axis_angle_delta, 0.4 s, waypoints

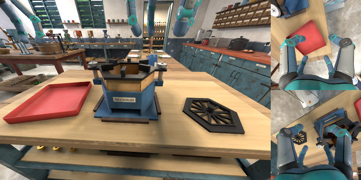R 365 -18 280, 0 0 -100, 94 34 0, 81, tips 0 -51 123, 43 0 123, 0 44 123, -44 0 123. L 374 314 262, -1 1 -100, -87 -50 0, 81, tips 0 51 124, 44 0 124, 0 -44 124, -44 0 124. Base. Head 6 32. Camera 165 9 271, 85 8 -52, 10 -100 0

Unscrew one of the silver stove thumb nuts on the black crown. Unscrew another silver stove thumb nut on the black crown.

right position: 4.3 -1.2 -0.8; rotation: 0.00 0.00 -1.00 37.1; gripper: 5.4; thumb: 0.0 1.6 0.0; index: -1.3 0.0 0.0; middle: 0.0 -1.3 0.0; ring: 1.3 0.0 0.0
left position: 4.9 -6.2 -0.5; rotation: -0.01 0.00 -1.00 35.1; gripper: 5.4; thumb: 0.0 -1.6 0.0; index: -1.2 0.0 0.0; middle: 0.0 1.2 0.0; ring: 1.2 0.0 0.0
base: 0.0 0.0 0.0
head: 0.5 -0.1
